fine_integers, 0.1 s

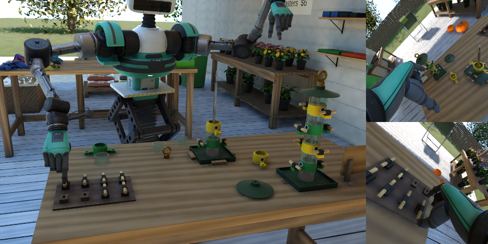R 501 -531 58, 1 0 -100, 95 -30 1, 45, tips 15 5 125, 15 88 126, 6 44 74, -10 40 66, -22 39 60. L 557 301 480, 0 -1 -100, -88 48 -1, 72, tips 15 12 123, 15 -106 124, 6 -43 74, -10 -40 66, -21 -39 60. Base. Camera 1486 -736 546, -79 52 -31, 54 84 3
50147,-53121,5789,25278,18603,119,4546,1519,547,12465,1522,8814,12555,649,4371,7434,-980,4028,6643,-2156,3922,5967,55691,30099,48014,15988,-27035,105,7182,1516,1230,12299,1534,-10558,12375,615,-4345,7429,-972,-4030,6626,-2147,-3856,5987,0,0,0

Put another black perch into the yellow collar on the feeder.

50168,-53126,3848,25247,18639,128,4424,1519,647,12465,1522,8614,12555,650,4379,7434,-986,4010,6683,-2116,3855,5924,55736,30081,48015,15988,-27033,101,7148,1506,1200,12308,1559,-10569,12420,617,-4344,7418,-974,-4036,6610,-2129,-3856,5980,-2,-3,0
